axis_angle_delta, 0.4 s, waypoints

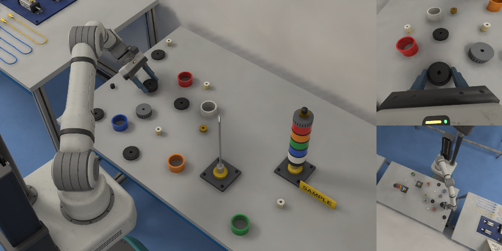R 564 325 783, 19 -69 -70, -96 -27 0, 59. Base. Camera -240 -897 2194, 41 51 -75, 74 -67 -6

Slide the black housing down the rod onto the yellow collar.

position: -0.1 -0.4 2.2; rotation: 0.94 0.23 0.23 0.1; gripper: 4.7
base: 0.0 0.0 0.0
